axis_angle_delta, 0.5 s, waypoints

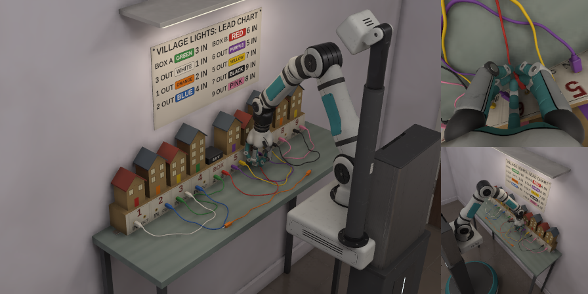R 556 -128 893, 7 0 -100, 100 2 7, 17, tips 0 -16 147, 15 -5 147, 11 13 147, -11 13 147, -15 -5 146. Base. Camera -800 1597 2229, 58 -64 -50, -74 -67 1

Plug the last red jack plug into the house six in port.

position: 0.2 0.0 0.4; rotation: 0.68 -0.73 -0.01 0.5; gripper: 1.5; index: 0.0 0.0 0.0; middle: -2.2 -0.3 -1.0; ring: 2.3 -0.3 -1.0; little: 0.0 0.0 0.0
base: 0.0 0.0 0.0
